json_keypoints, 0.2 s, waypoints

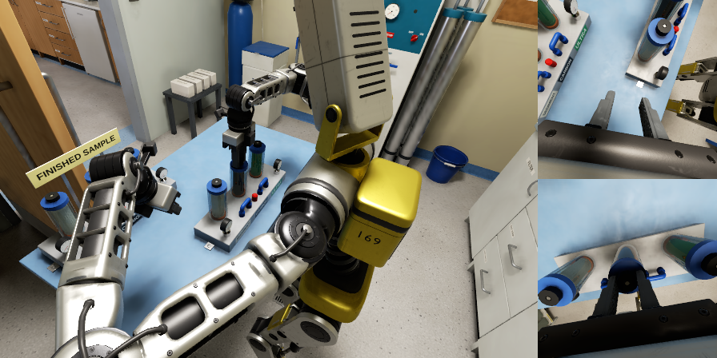R 355 -87 183, 0 0 -100, 2 -100 0, 28. L 368 202 224, 9 -46 -88, -98 -19 0, 39. Base. Camera -17 498 717, 31 -69 -66, -88 -47 8
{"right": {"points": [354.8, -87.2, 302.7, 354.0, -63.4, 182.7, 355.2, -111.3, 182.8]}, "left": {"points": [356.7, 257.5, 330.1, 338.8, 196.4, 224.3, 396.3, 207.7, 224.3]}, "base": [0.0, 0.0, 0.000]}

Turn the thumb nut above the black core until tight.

{"right": {"points": [355.9, -87.5, 302.9, 357.2, -77.7, 182.9, 354.2, -97.5, 182.9]}, "left": {"points": [356.8, 257.5, 330.2, 338.8, 196.4, 224.3, 396.4, 207.7, 224.3]}, "base": [-0.1, 0.0, 0.000]}
